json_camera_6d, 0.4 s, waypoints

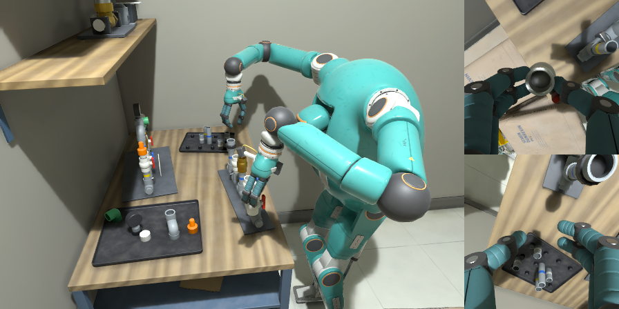R 10 -136 1347, 2 87 49, -81 30 -50, 38, tips 0 -28 145, 12 27 147, -12 27 146. L 61 116 869, -22 82 53, 48 -38 79, 23, tips 0 20 144, 12 -21 146, -12 -19 146. Base. Camera 745, -3 -87 -49
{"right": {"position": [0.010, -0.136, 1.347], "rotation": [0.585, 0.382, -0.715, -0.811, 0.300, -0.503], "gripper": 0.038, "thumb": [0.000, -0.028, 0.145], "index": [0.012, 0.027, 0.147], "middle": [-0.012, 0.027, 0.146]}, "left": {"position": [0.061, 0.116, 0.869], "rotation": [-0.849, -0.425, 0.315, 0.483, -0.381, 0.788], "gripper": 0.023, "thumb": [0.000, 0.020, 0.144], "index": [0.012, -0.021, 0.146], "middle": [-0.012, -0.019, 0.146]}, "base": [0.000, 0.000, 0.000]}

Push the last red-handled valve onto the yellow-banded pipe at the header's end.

{"right": {"position": [0.010, -0.137, 1.347], "rotation": [0.585, 0.382, -0.715, -0.811, 0.300, -0.503], "gripper": 0.037, "thumb": [0.000, -0.027, 0.145], "index": [0.012, 0.027, 0.147], "middle": [-0.012, 0.027, 0.146]}, "left": {"position": [0.076, 0.062, 0.925], "rotation": [-0.849, -0.424, 0.315, 0.483, -0.381, 0.789], "gripper": 0.008, "thumb": [0.000, -0.008, 0.132], "index": [0.012, 0.006, 0.133], "middle": [-0.012, 0.004, 0.136]}, "base": [0.000, 0.000, 0.000]}
